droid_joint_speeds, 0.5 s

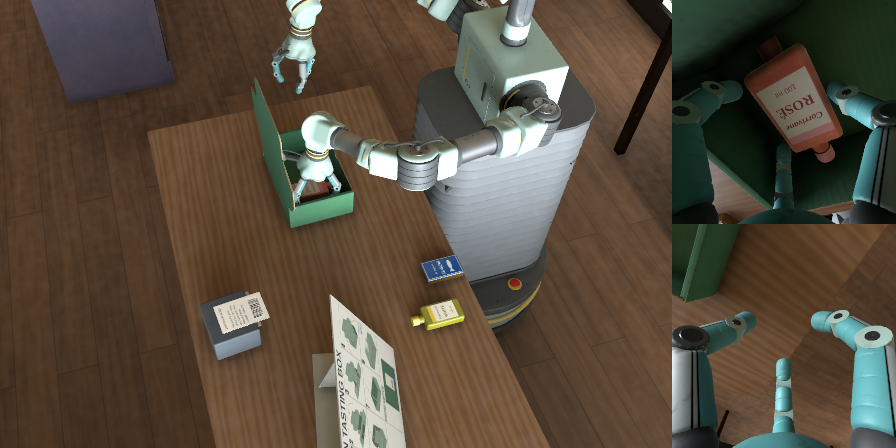R joints 116 45 -113 98 -102 88 -69, 543 -249 148, 17 9 -98, 5 -100 -8, 61, tips 0 -38 147, 33 19 147, -33 19 147. L joints 98 19 -106 80 -112 90 -54, 588 85 48, 11 0 -99, 3 -100 0, 90, tips 0 54 147, 45 -26 147, -46 -27 147. Torso joints 246. Base. Camera 906 1322 1586, -18 -58 -80, -96 29 1

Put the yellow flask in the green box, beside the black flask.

[0.00, 0.00, 0.00, 0.00, 0.00, 0.00, 0.00, 0.57, 0.000, 0.000, 0.000, 0.000, 0.000, 0.000, 0.000, 0.000, 0.000, 0.29, 0.17, 0.02, 0.22, 0.12, 0.22, -0.09, 0.29, 0.000, 0.006, 0.000, 0.006, -0.003, 0.000, -0.004, -0.003, 0.000, 0.000, 0.000, 0.000, 0.000]
